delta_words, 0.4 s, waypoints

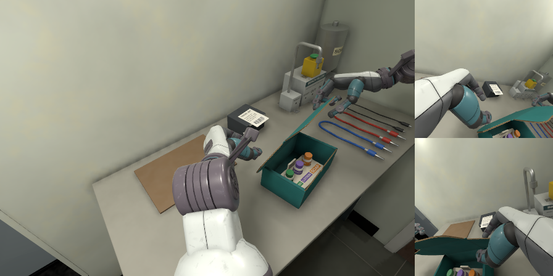R 345 430 588, -66 59 -46, -56 2 83, 17, tips 21 31 153, 23 84 154, 9 54 93. L 71 392 399, 67 59 45, 57 -2 -82, 17, tips 22 -32 154, 23 -85 155, 9 -54 93. Base. Camera 1471, -5 67 74, 100 8 0

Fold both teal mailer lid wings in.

R right 3 near 6 cw 1 open 1t500500500i500500500m500500501 L left 1 away 2 cw 1t500501500i500500500m500500500 B502482511
